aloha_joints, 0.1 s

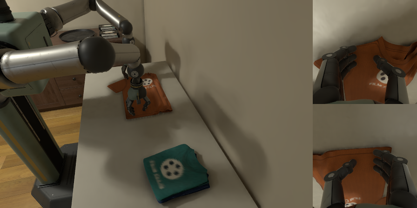R joints 103 19 -117 98 -66 10 -15, 514 -86 34, -2 0 -100, -100 -6 2, 40, tips 0 -30 145, 23 28 146, 0 29 146, -23 28 146. L joints 107 46 -123 106 -68 7 -29, 503 277 33, -3 0 -100, 100 5 -3, 40, tips 0 30 145, 23 -29 146, 0 -28 146, -23 -28 146. Torso joints 636. Base. Camera 484 -807 666, 13 76 -64, 98 -18 -1
[1.866, 0.800, -2.142, 1.844, -1.188, 0.121, -0.514, 0.32, 0.000, 0.030, 0.145, 0.023, -0.029, 0.146, 0.000, -0.028, 0.146, -0.023, -0.028, 0.146, 1.806, 0.333, -2.049, 1.718, -1.151, 0.178, -0.268, 0.32, 0.000, -0.030, 0.145, 0.023, 0.028, 0.146, 0.000, 0.029, 0.146, -0.023, 0.028, 0.146, 0.636, 0.000, 0.000, 0.000]

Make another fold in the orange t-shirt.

[1.850, 0.798, -2.145, 1.839, -1.176, 0.109, -0.517, 0.33, 0.000, 0.030, 0.144, 0.023, -0.028, 0.146, 0.000, -0.028, 0.146, -0.023, -0.028, 0.147, 1.791, 0.329, -2.056, 1.707, -1.141, 0.166, -0.274, 0.32, 0.000, -0.030, 0.145, 0.023, 0.028, 0.146, 0.000, 0.028, 0.146, -0.023, 0.028, 0.146, 0.636, 0.000, 0.000, 0.000]
